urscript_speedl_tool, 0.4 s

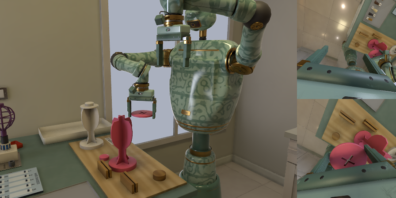R -33 310 1082, -1 100 -1, -98 0 22, 105. L 81 51 826, -1 100 -1, -66 0 75, 110. Base. Camera 628, 0 21 98, 100 0 0

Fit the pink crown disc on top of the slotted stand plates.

speedl(in_tool([-0.053, 0.122, -0.103, -0.02, 0.01, -0.40]), a=5) # right
rq_move(22) # right
speedl(in_tool([0.000, 0.000, 0.000, 0.00, 0.00, 0.00]), a=5) # left
rq_move(0) # left
set_base([0.000, 0.000, 0.000])
